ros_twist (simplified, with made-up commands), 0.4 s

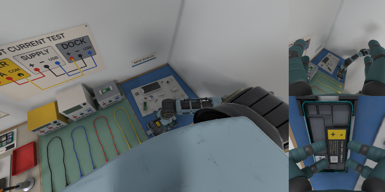R 240 -228 34, 1 -1 -100, 100 1 1, 32, tips 19 -24 109, 19 24 109, -19 24 109, -19 -24 109. L 427 312 651, 25 -96 -7, -88 -26 40, 112, tips 19 66 131, 19 -66 131, -19 -66 131, -19 66 131. Base. Head -28 60. Camera 111 -31 720, 44 -24 -87, -48 -88 0

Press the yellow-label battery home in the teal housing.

right_twist: {linear: {x: 0.000, y: 0.000, z: 0.002}, angular: {x: 0.00, y: 0.00, z: 0.00}}
right_gripper: {position: 0.023}
right_thumb: {thumb_x: 0.000, thumb_y: 0.013, thumb_z: 0.000}
right_index: {index_x: 0.000, index_y: -0.013, index_z: 0.000}
right_middle: {middle_x: 0.000, middle_y: -0.013, middle_z: 0.000}
right_ring: {ring_x: 0.000, ring_y: 0.013, ring_z: 0.000}
left_twist: {linear: {x: 0.000, y: 0.000, z: 0.000}, angular: {x: 0.00, y: 0.00, z: 0.00}}
left_gripper: {position: 0.112}
left_thumb: {thumb_x: 0.000, thumb_y: 0.000, thumb_z: 0.000}
left_index: {index_x: 0.000, index_y: 0.000, index_z: 0.000}
left_middle: {middle_x: 0.000, middle_y: 0.000, middle_z: 0.000}
left_ring: {ring_x: 0.000, ring_y: 0.000, ring_z: 0.000}
cmd_vel: {linear: {x: 0.000, y: 0.000}, angular: {z: 0.000}}
head: {pan: 0.00, tilt: 0.00}
